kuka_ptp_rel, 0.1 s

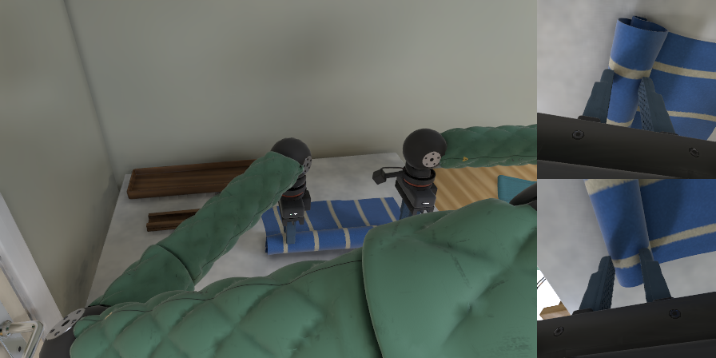R joints 59 29 -84 111 -119 90 -3, 620 12 58, 0 0 -100, 99 -13 0, 28. L joints 35 52 -51 113 58 -94 -49, 658 297 58, 0 0 -100, 99 -13 0, 28. Torso joints 847. Base. Camera -28 496 714, 80 -18 -57, -23 -97 -2

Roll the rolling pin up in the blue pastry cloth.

R: PTP_REL {A1 0.39, A2 -0.16, A3 0.24, A4 -1.47, A5 0.43, A6 -0.34, A7 -1.27}
R: GRIP(28.2)
L: PTP_REL {A1 0.93, A2 -0.99, A3 -0.12, A4 -1.65, A5 -0.01, A6 -0.25, A7 -0.75}
L: GRIP(28.4)
